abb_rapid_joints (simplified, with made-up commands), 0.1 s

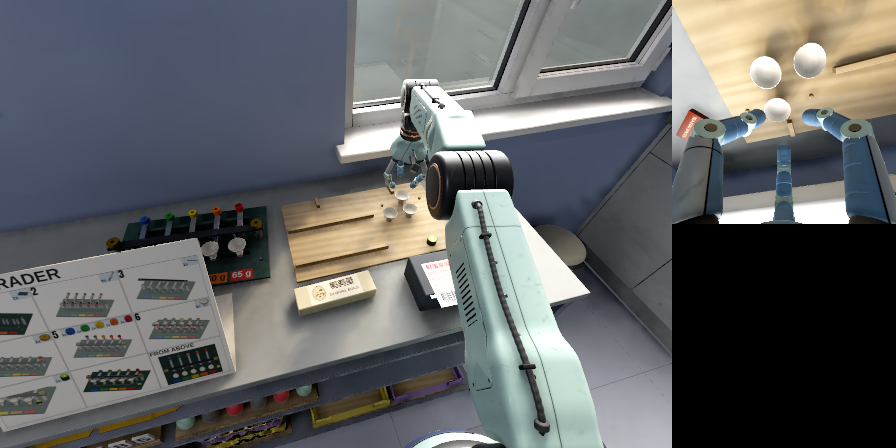R joints 14 66 31 1 77 -60, 684 -178 102, 2 0 -100, 70 72 1, 49, tips 0 -32 147, 28 16 146, -28 16 146. Torso joints 313. Base. Head -15 48. Camera 45 189 704, 65 -17 -74, -26 -97 0
MoveAbsJ [14.5,66.4,30.8,1.3,77.1,-60.3], v10, fine, tool0;
g_MoveTo 49.0;
Set_thumb [0.0,-32.5,146.9];
Set_index [28.2,16.0,146.2];
Set_middle [-28.2,16.3,146.2];
Set_torso [313.1];
Set_base [0.0,0.0,0.0];
Set_head [-15.0,48.0];

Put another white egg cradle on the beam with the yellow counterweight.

MoveAbsJ [15.1,70.4,26.9,0.8,77.0,-58.9], v200, fine, tool0;
g_MoveTo 48.8;
Set_index [28.2,16.2,146.2];
Set_middle [-28.3,16.4,146.1];
